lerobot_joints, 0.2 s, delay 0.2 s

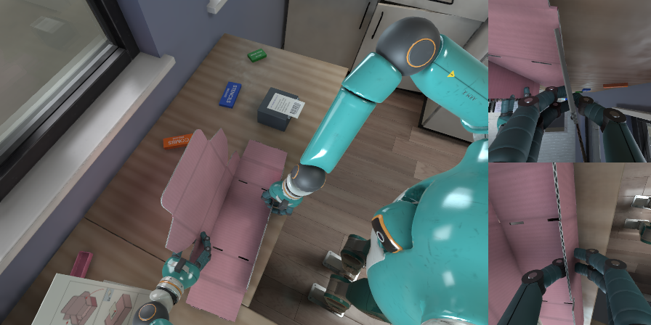R joints 137 18 -125 105 -84 30 98, 422 67 50, 29 13 -95, -94 -15 -31, 0, tips 0 -1 145, 12 13 146, -12 13 142. L joints 72 75 -81 75 -15 56 -12, 539 257 75, 17 -85 -49, 98 18 4, 0, tips 0 10 145, 12 -7 146, -12 -1 144. Torso joints 473. Base. Camera 326 319 824, 28 -38 -88, -85 -52 -4
{"right_j1.pos": 136.7, "right_j2.pos": 18.1, "right_j3.pos": -125.4, "right_j4.pos": 105.1, "right_j5.pos": -84.1, "right_j6.pos": 30.4, "right_j7.pos": 98.3, "right_grip.pos": 0, "right_thumb_x.pos": 0.0, "right_thumb_y.pos": -1.1, "right_thumb_z.pos": 144.7, "right_index_x.pos": 11.5, "right_index_y.pos": 12.5, "right_index_z.pos": 145.9, "right_middle_x.pos": -11.5, "right_middle_y.pos": 13.1, "right_middle_z.pos": 142.4, "left_j1.pos": 71.9, "left_j2.pos": 74.8, "left_j3.pos": -80.6, "left_j4.pos": 75.2, "left_j5.pos": -14.7, "left_j6.pos": 56.5, "left_j7.pos": -12.4, "left_grip.pos": 0, "left_thumb_x.pos": 0.0, "left_thumb_y.pos": 10.0, "left_thumb_z.pos": 144.7, "left_index_x.pos": 11.5, "left_index_y.pos": -7.0, "left_index_z.pos": 146.2, "left_middle_x.pos": -11.5, "left_middle_y.pos": -1.1, "left_middle_z.pos": 144.0, "t1.pos": 473.3, "forward.pos": 0.0, "left.pos": 0.0, "turn_left.pos": 0.0}

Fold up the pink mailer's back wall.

{"right_j1.pos": 137.5, "right_j2.pos": 16.4, "right_j3.pos": -126.9, "right_j4.pos": 105.6, "right_j5.pos": -88.3, "right_j6.pos": 28.5, "right_j7.pos": 103.5, "right_grip.pos": 0, "right_thumb_x.pos": 0.0, "right_thumb_y.pos": 27.7, "right_thumb_z.pos": 123.8, "right_index_x.pos": 11.5, "right_index_y.pos": -13.9, "right_index_z.pos": 133.6, "right_middle_x.pos": -11.5, "right_middle_y.pos": 0.8, "right_middle_z.pos": 138.1, "left_j1.pos": 71.2, "left_j2.pos": 75.2, "left_j3.pos": -81.5, "left_j4.pos": 78.3, "left_j5.pos": -17.1, "left_j6.pos": 53.7, "left_j7.pos": -21.8, "left_grip.pos": 0, "left_thumb_x.pos": 0.0, "left_thumb_y.pos": -20.0, "left_thumb_z.pos": 124.9, "left_index_x.pos": 11.5, "left_index_y.pos": 18.5, "left_index_z.pos": 130.6, "left_middle_x.pos": -11.5, "left_middle_y.pos": 14.3, "left_middle_z.pos": 136.2, "t1.pos": 472.8, "forward.pos": -0.1, "left.pos": 0.1, "turn_left.pos": 0.0}
